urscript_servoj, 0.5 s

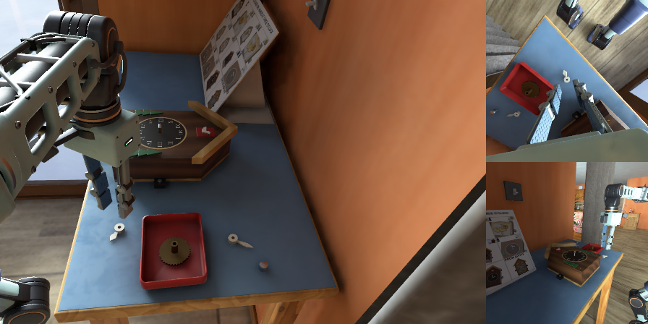R joints 57 83 92 129 -84 87 23, 392 40 81, 0 -1 -100, -76 65 0, 31. Torso joints 358. Camera 426 -377 540, 32 68 -66, 94 -32 13
servoj([0.9950, 1.4528, 1.5979, 2.2593, -1.4642, 1.5231, 0.4033])
rq_move(197)
set_torso([0.358])

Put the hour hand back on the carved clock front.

servoj([0.9878, 1.4737, 1.5256, 2.2606, -1.5259, 1.4816, 0.4095])
